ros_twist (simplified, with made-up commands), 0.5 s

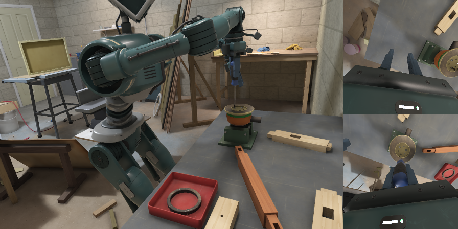R 429 79 1048, 0 1 -100, 40 -92 -1, 28. L 451 293 958, 31 0 -95, -2 -100 -1, 38. Base. Camera 468 -843 1227, -31 89 -34, 95 29 -10

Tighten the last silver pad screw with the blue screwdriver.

right_twist: {linear: {x: 0.001, y: 0.001, z: 0.000}, angular: {x: -0.01, y: 0.00, z: -2.10}}
right_gripper: {position: 0.000}
left_twist: {linear: {x: 0.000, y: 0.000, z: 0.000}, angular: {x: 0.00, y: 0.00, z: 0.00}}
left_gripper: {position: 0.038}
cmd_vel: {linear: {x: 0.000, y: 0.000}, angular: {z: 0.000}}
